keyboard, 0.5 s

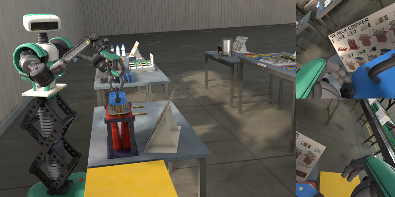R -192 316 1596, 0 100 -1, 93 -1 -37, 46, tips 15 16 124, 24 78 125, 6 77 125, -10 40 66, -21 39 59. L -225 458 1831, 0 100 0, -96 0 -29, 30, tips 15 -22 125, 24 -66 125, 7 -67 126, -10 -40 66, -21 -39 60. Base. Camera 799, -2 28 96, 100 5 0

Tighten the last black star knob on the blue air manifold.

R> x1 L> e23 x19 thumb 2 -22 -5 index -2 10 -3 middle -1 9 -4 ring 0 0 -3 little 1 0 -3
